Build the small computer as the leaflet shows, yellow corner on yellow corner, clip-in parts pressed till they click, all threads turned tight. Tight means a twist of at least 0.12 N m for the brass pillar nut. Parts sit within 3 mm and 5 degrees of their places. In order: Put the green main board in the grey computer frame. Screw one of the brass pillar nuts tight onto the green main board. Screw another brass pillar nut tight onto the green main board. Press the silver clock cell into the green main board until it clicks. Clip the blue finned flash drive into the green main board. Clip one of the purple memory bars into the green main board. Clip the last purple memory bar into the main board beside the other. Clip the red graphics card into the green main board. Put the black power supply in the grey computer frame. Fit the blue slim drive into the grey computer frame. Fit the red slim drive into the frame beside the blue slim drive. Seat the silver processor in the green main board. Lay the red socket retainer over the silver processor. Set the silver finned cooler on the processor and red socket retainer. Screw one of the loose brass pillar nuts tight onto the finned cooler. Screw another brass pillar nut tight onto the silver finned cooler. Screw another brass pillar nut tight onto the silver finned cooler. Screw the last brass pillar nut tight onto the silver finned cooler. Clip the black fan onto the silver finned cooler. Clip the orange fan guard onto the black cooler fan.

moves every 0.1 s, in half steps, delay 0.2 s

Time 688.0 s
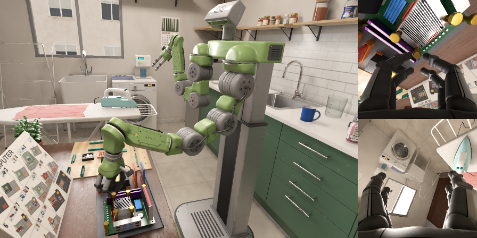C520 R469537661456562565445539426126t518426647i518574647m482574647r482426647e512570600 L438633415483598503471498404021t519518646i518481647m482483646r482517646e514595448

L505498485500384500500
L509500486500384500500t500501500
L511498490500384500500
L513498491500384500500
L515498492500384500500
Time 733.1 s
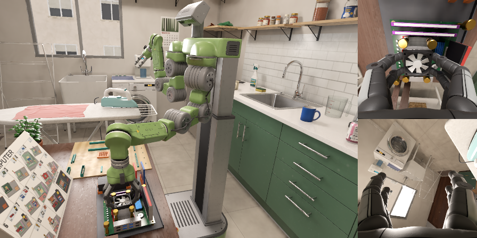C520 R433537686456562565445538426126t518426647i518574647m482574647r482426647e475570622 L452636407500600499594500534053t519535645i518465646m482465646r482535646e500580465

L503506499
L503500499
L503500499
hold
hold
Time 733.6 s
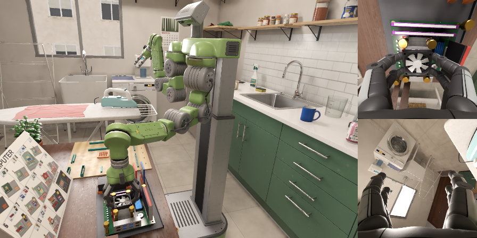C520 R433537685456562565445539426126t518426647i518574647m482574647r482426647e475570623 L452636407501600500594499534053t519535645i518465646m482465646r482535646e500580466

L503498499
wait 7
Lt500480495i500529492m500529492r500472492
Lt500494499i500509499m500509499r500491499
Lt500501500i500499500m500499500r500501500
Lt500501500i500499500m500499500r500501500
Lt500502500i500499500m500499500r500501500
Lt500502500i500499500m500499500r500502500
Lt500506500i500494500m500494500r500506500
Li500493500m500493500r500507500
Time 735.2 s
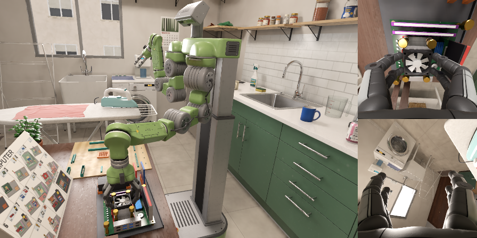C520 R433536685456562565445539426126t518426647i518574647m482574647r482426647e475570623 L452636406501600500594499535059t519538646i518462646m482462646r482537646e500580466

Lt500504501i500495500m500495500r500505500
hold
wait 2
L500494500
L500482500
L499468506
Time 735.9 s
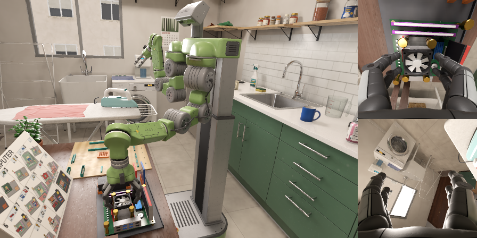C520 R433536685456562565445539426126t518426647i518574647m482574647r482426647e476570623 L452636406501600500594499535070t519543647i518457646m482457646r482543646e500580466

L492458523e498490510
L480458546500502500500e496500518
L466470572
L456482592502504501500t499501500
L452492601
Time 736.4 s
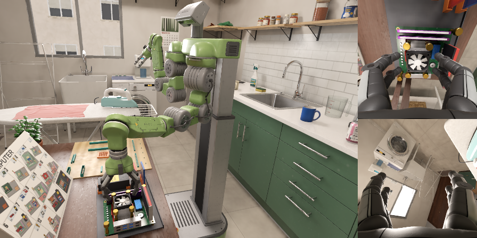C520 R433536685456562565445539426126t518426647i518574647m482574647r482426647e475570623 L449627413501600500594499534070t519543647i518457646m482457646r482543646e500578470

L452498601502504501500
L452502601
L451502603502504501500
L451500603
L452498601502504501500
